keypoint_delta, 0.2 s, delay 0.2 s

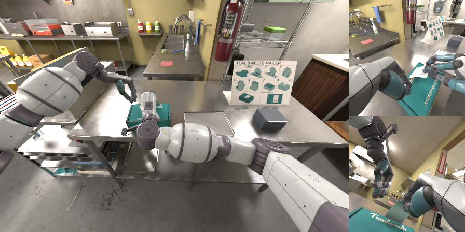R -128 382 544, -7 52 85, 5 -85 53, 0, tips 21 48 152, 31 62 154, 6 66 154. L -231 391 570, 33 89 -30, -52 -9 -85, 0, tips 21 -50 153, 30 -64 155, 6 -63 154. Base. Head 0 42. Camera 549, 0 67 74, 100 0 0

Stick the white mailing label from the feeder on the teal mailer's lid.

R500529483501499501501499501t502513496i498488495m500496498 L525506511497499496502500503t501497500i500503499m500500500 B500500500
